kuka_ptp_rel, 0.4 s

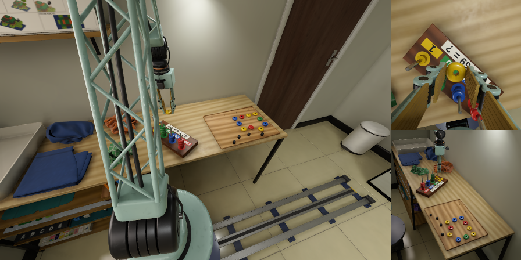R joints 102 24 119 -2 36 11, -108 -611 203, -2 0 -100, -93 36 2, 39. Torso joints 54. Base. Head -108 44. Camera -45 132 727, -22 -69 -69, -95 31 0

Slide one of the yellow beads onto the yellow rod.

PTP_REL {A1 -7.29, A2 0.40, A3 -1.03, A4 -0.37, A5 0.77, A6 -6.84}
GRIP(29.9)
